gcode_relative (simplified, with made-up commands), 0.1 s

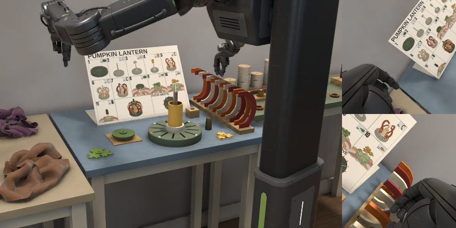R 462 -302 986, 0 0 -100, 96 -26 0, 13, tips 13 27 105, 19 52 105, 5 52 105, -8 34 55, -18 33 50. L 574 333 1111, 0 0 -100, -82 57 0, 45, tips 13 0 104, 13 -79 105, 6 -37 62, -8 -34 55, -18 -32 50. Base. Camera -771 1034 1472, 71 -61 -35, -65 -76 1

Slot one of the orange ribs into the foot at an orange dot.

T1 G91 G1 X0.0 Y-0.1 Z-5.4 A-0.1 B-0.1 C-0.2 S13.0
T2 G91 G1 X0.0 Y0.0 Z0.0 A0.0 B0.0 C0.0 S45.7
